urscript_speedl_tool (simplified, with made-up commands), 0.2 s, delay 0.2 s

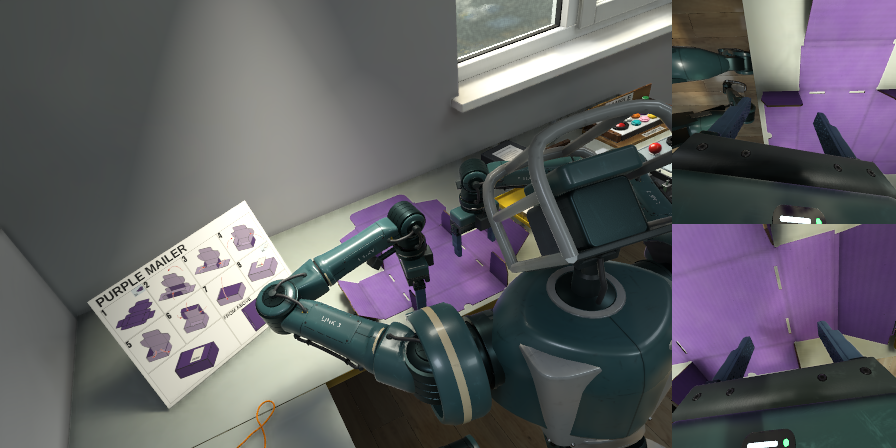R 199 833 898, 0 100 -1, 92 0 39, 90. L 30 806 744, 0 100 0, -14 0 99, 88. Base. Camera 1698, -12 61 78, 98 19 0

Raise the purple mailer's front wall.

right: speedl(in_tool([0.010, -0.004, 0.115, -0.01, 0.01, -0.02]), a=5)
right: rq_move(48)
left: speedl(in_tool([-0.002, 0.000, 0.104, 0.01, 0.00, -0.16]), a=5)
left: rq_move(50)
set_base([0.000, 0.000, 0.00])
